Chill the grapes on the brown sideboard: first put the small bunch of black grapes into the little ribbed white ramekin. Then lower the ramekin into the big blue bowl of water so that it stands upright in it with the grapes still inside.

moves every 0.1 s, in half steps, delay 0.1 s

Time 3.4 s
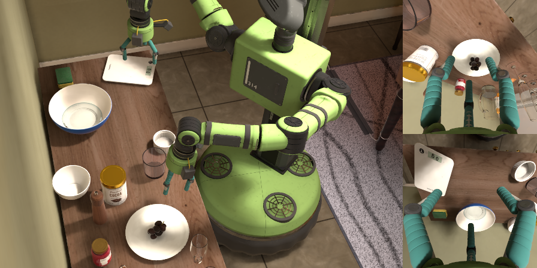C551 R463836604500600500579500438102e491784668 L492858485483598490598515487064e572804495

L462570407499468516500
L468564433499478513500
L478554457499488507500
L485534480
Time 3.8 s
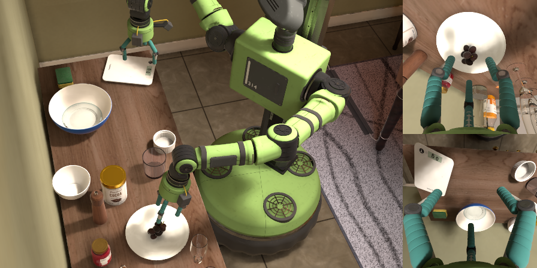C551 R463836604500600500579500438102e491784668 L487869470478596486597523504064e567813496

L493516493499498501500
hold
hold
hold
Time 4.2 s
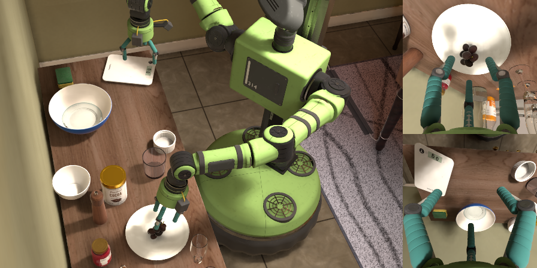C551 R463836604500600500579500438102e491784668 L485872469477596485597524505064e565816497

L499508499
L496518496
L491532494501500501500
L490538493
L490538493
